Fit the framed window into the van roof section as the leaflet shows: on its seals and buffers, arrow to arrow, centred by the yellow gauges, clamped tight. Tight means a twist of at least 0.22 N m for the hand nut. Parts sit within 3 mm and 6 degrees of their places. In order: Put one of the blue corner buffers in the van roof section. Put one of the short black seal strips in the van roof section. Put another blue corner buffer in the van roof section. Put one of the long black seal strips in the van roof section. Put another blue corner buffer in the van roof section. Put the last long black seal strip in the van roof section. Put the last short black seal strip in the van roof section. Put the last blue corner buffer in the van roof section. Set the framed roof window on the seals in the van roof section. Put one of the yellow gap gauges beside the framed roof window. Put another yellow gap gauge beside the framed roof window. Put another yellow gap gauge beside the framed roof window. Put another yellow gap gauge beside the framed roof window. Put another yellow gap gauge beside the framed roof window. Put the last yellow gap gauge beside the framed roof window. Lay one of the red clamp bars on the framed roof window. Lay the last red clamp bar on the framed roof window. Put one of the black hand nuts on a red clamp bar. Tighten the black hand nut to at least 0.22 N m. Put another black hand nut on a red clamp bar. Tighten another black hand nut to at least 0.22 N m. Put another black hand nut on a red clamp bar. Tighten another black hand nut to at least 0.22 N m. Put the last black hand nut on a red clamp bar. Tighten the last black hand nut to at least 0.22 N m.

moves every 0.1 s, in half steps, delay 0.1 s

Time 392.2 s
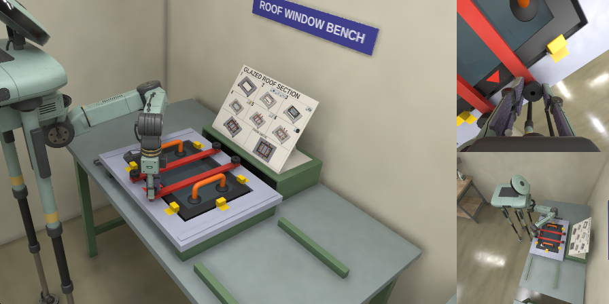C532 R454701510500600500482500402034e440656598

R500500502500610500500e500502502
R500500502500608500500e502508500
R501500502500612500500e498496501
R501500502500612500500e500502500
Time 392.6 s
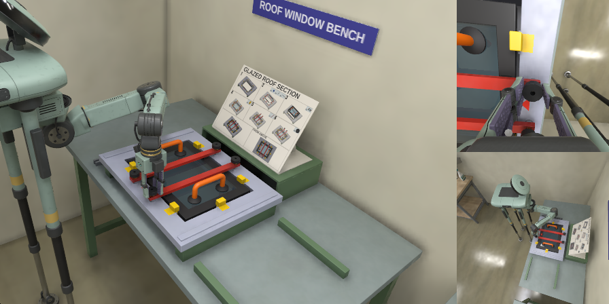C532 R454701510500600500409500458034e440656598

R501500502500610500500e498496501
R501500502500608500500e500500502
R501500502500608500500e500500502
R501500502500608500500e498494501
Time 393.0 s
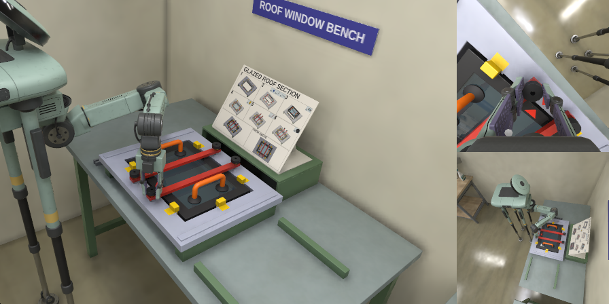C532 R454701510500600500404500528034e440656598

R503500503500610500500
R503500503500608500500e500500500
R503500503500610500500e498494500
R504500501500608498500e498494500
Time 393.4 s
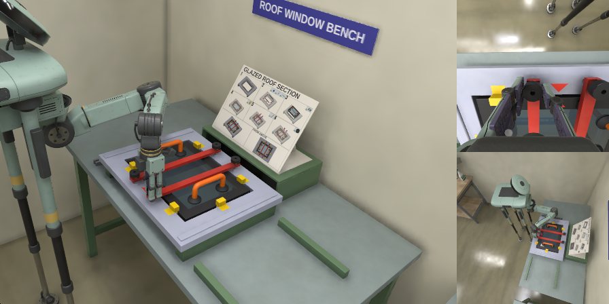C532 R454701510500600500456500590034e440656598

R504500501500610498500e498494500
R504500501500610498500
R504500501500612498500e500500500
R504500501500608498500e498492501
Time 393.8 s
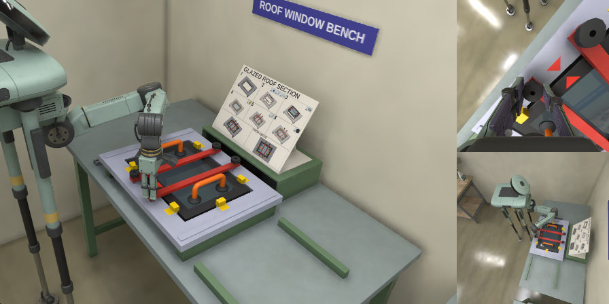C532 R454701510500600500537500593034e440657598

R504500501500610498500
R502500500500608500500e510528494
R502500499500604500500
R502500499500564500500
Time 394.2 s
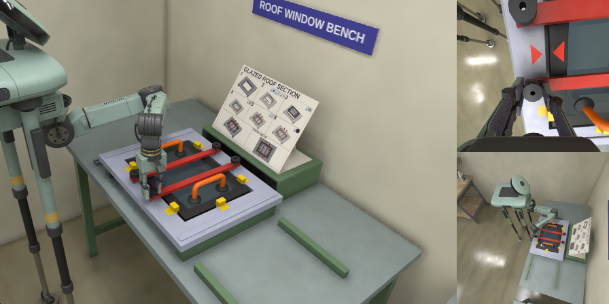C532 R454701510500600500593500538034e442662597

R502500499500522500500
hold
hold
R500500500500500500500
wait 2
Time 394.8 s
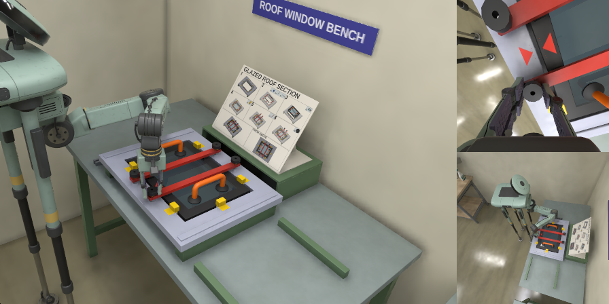C532 R454701510500600500596500528034e442663596

hold
R502500499500452500510
R502500499500406500500e492474506
R502500500500390498500
R500500500500390498500e488464507
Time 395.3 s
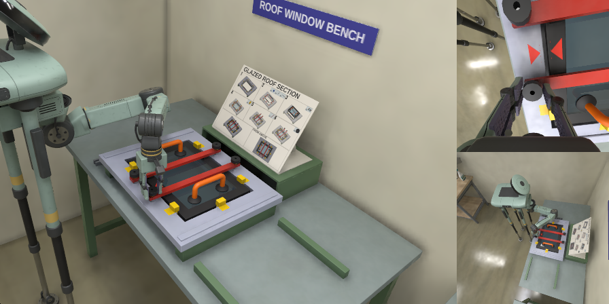C532 R454701510500600500575500566043e441659597

R498500500498390500500
R500498500498392500500e486464507
R500500500500392500500
R500500500500390500500e483456502
